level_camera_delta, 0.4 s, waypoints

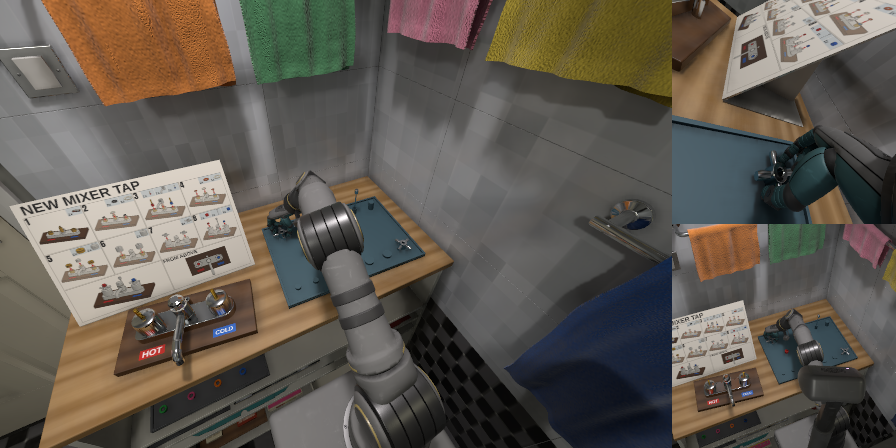R -170 597 585, 0 100 0, -96 0 28, 21, tips 13 16 104, 13 62 105, 5 37 63. Base. Camera 623, 0 69 72, 100 0 0

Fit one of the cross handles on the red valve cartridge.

R500500499500500500493t500505500i500496500m501500500 B500500500
